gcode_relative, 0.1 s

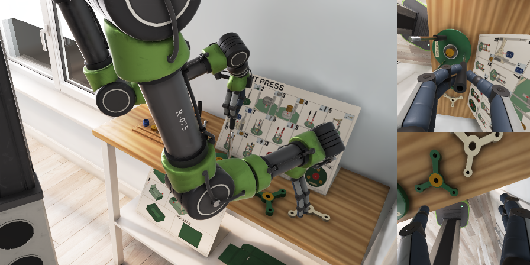R 531 -147 99, 0 0 -100, 13 -99 0, 126, tips 0 -75 146, 12 74 147, -12 74 147. L 560 140 205, -4 -3 -100, 91 42 -5, 6, tips 0 11 145, 12 -12 146, -12 -12 146. Base. Camera -88 -629 770, 47 70 -55, 85 -52 7

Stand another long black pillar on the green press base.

T2 G91 G1 X-0.3 Y0.4 Z-8.0 A-2.3 B-1.0 C0.2 S0.0
